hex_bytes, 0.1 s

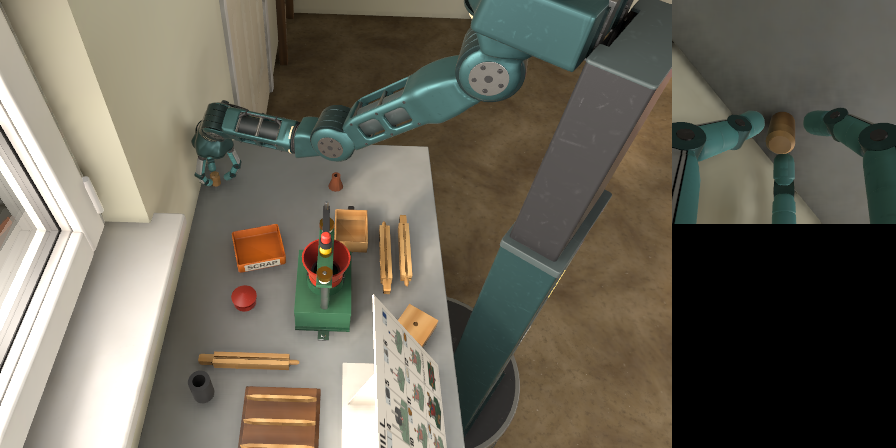R -278 1009 975, -7 100 0, 47 3 -88, 37, tips 0 -27 153, 23 14 152, -23 13 153. Base. Camera 1042, 2 78 63, 100 -3 0

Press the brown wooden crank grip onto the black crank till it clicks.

7FE80280A800800800BF7800800800800800800800800800800800800
